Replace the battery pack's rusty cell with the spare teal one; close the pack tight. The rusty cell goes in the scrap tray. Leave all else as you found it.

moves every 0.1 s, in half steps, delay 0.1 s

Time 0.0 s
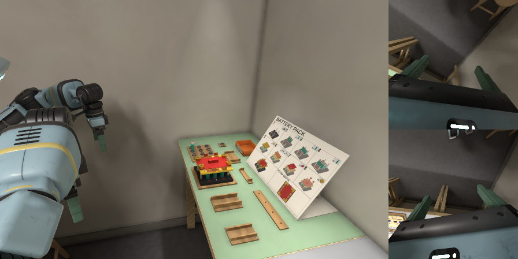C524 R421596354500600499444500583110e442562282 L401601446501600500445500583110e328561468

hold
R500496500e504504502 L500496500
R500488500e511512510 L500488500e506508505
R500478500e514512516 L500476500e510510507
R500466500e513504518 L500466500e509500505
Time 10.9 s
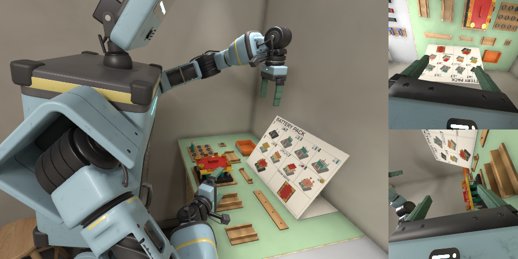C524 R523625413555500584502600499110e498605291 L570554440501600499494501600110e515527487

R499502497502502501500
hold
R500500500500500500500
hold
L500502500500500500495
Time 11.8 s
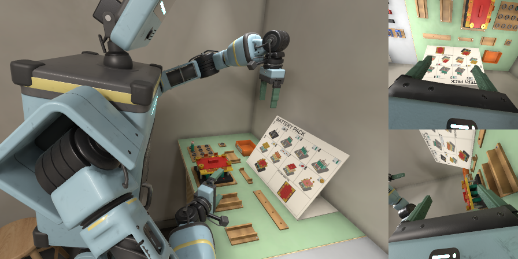C524 R523625412556500583500600500110e497606291 L568557442501600500496500600096e513527491

L462580543499512502500
L462580543499512502491
L462578543500512500500
L462580543500512500491
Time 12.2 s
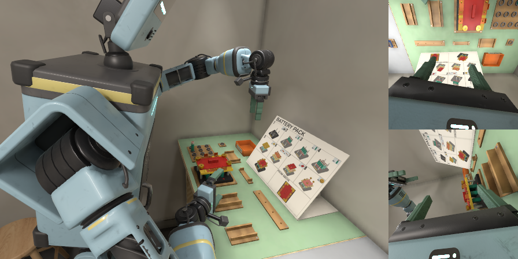C524 R523625412556500583500600500110e497606291 L561574451501600500505500600077e505532504

L462582543499514502500
L462582543501512503491
L461580545502512501500e456530540
L462580543500512500491e455526538
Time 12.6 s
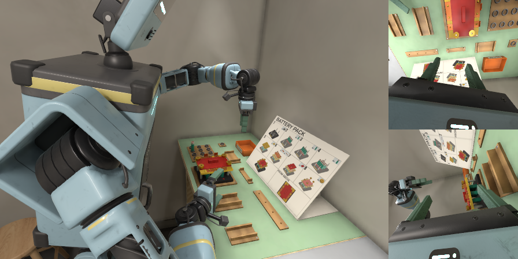C524 R523625412556500583500600500110e497606291 L552592460500600500515500599059e497541514

L460582542500514500500
L462582543500514500491
L465580540500512500500
L466580539500512500495
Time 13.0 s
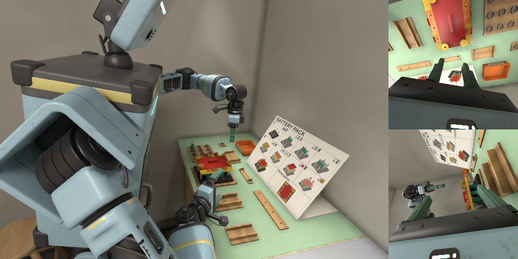C524 R523625412556500583500600500110e497606291 L544610470500600500525500597041e487547522

L473568531500510500500
L479552523500508500500
L489528512
L495510504
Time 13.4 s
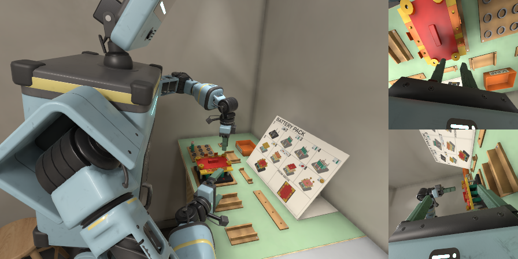C524 R523625412556500583500600500110e497606291 L538625476500600500532500595036e480553525

hold
hold
L504522502
L507546504501500498497
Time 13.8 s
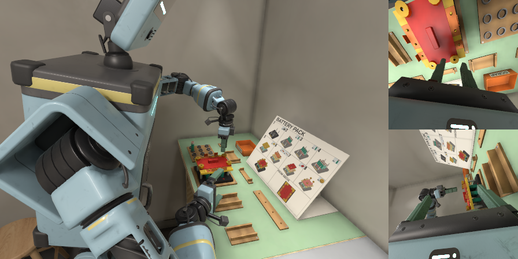C524 R523625412556500583500600500110e497606291 L537626477501600500533500595036e480553526

L504552505
L504540502
L500522500
L500508500
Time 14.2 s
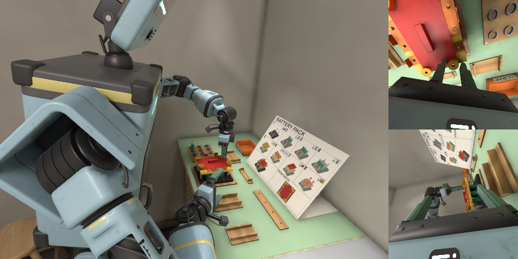C524 R523625412556500583500600500110e497606291 L538636478501600501533499594033e481557524

hold
L500500500
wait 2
L500500500500506500500
L500498500500510500482e503492499
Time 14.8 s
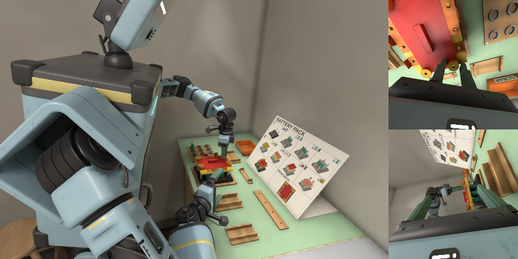C524 R523625412556500583500600500110e497606291 L538636478501600501533499594033e481557524

hold
L500500500500490500500
L500500500500450500500
L500500500498410499500
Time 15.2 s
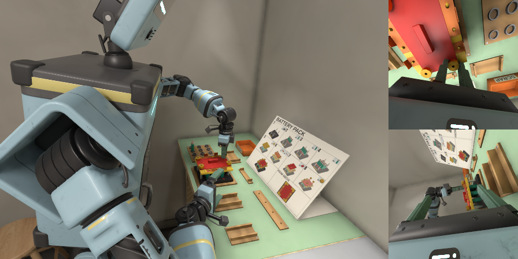C524 R523625412556500583500600500110e497606291 L538636478501600501529499596025e481556524

L500500500498394499500
L500500500500392500500
L500500500500390500500e500500500
L500500500498390499500
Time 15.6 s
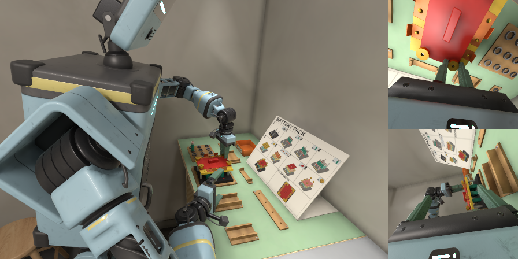C524 R523625412556500583500600500110e497606291 L538636478501600501453500588025e481558524

L500500500498392499500
L500500500498392499500
L500500500498390499500
L500500500498390499500e497500501
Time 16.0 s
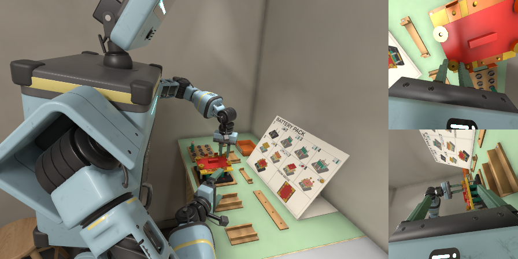C524 R523625412556500583500600500110e497606291 L538636478500600500403500526025e481559524

L500500500500390500500
L500500500500392500500
L500500500501392498500
L500500500501390498500
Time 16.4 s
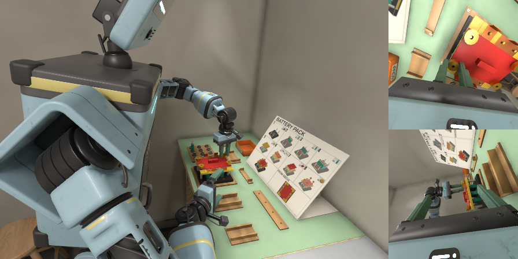C524 R523625412556500583500600500110e497606291 L538636478500600500415500447025e480560524

L500500500500390500500e499500502
L500500500500392500500
L500500500500392500500
L500500500500390500500
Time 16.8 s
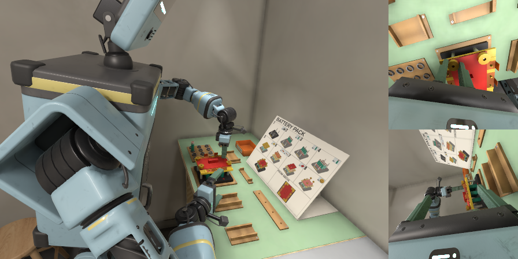C524 R523625412556500583500600500110e497606291 L538636478501600500481500402025e480560524

L500500500500390500500
L500500500500392500500
L500500500500392500500e500500500
L500500500500390500500
